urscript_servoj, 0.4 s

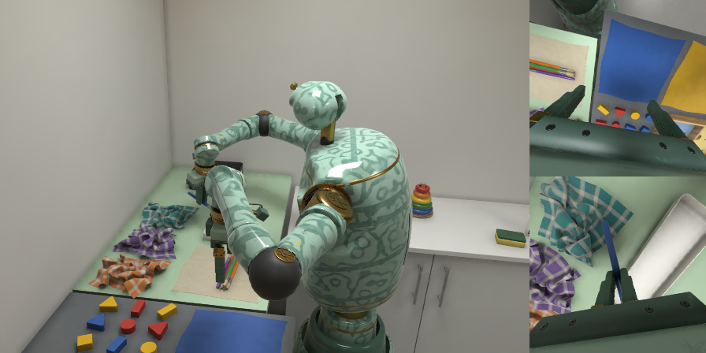R joints 105 42 -95 106 -134 107 70, 534 -211 101, 13 -12 -98, -65 -76 1, 12. L joints 130 79 -96 142 -112 121 -156, 329 296 203, 0 0 -100, -1 100 0, 110. Torso joints 227. Base. Camera 110 1235 857, 13 -91 -40, -99 -15 3
servoj([1.8256, 0.7360, -1.6637, 1.8419, -2.3405, 1.8718, 1.2241]) # right
rq_move(227) # right
servoj([2.2635, 1.3704, -1.6788, 2.4847, -1.9620, 2.1132, -2.7252]) # left
rq_move(0) # left
set_torso([0.227])
set_base([0.000, 0.000, 0.0000])

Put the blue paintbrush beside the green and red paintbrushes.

servoj([1.7828, 0.5438, -1.6190, 1.9073, -2.3981, 2.0202, 1.6587]) # right
rq_move(235) # right
servoj([2.2634, 1.3719, -1.6790, 2.4846, -1.9623, 2.1127, -2.7264]) # left
set_base([0.000, 0.000, 0.0001])
